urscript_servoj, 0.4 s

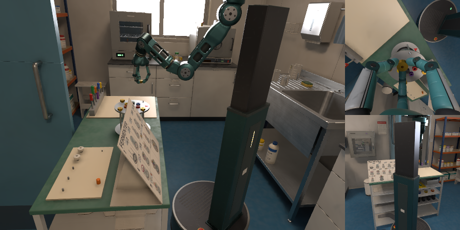R joints -42 27 103 -34 -103 -138, 449 256 281, -1 0 -100, -97 26 0, 21, tips 0 -18 152, 16 9 152, -16 9 152. Torso joints 827. Base. Camera -578 985 655, 65 -63 -43, -68 -73 5
servoj([-0.7410, 0.4648, 1.8007, -0.5903, -1.8030, -2.4151])
rq_move(220)
set_thumb([0.000, -0.018, 0.152])
set_index([0.016, 0.009, 0.152])
set_middle([-0.016, 0.009, 0.152])
set_torso([0.827])
set_base([0.000, 0.000, 0.0000])

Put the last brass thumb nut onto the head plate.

servoj([-0.8105, 0.3181, 1.7741, -0.5722, -1.6546, -2.3179])
rq_move(245)
set_thumb([0.000, -0.007, 0.147])
set_index([0.005, -0.002, 0.145])
set_middle([-0.006, 0.000, 0.146])
set_base([0.000, 0.000, -0.0006])
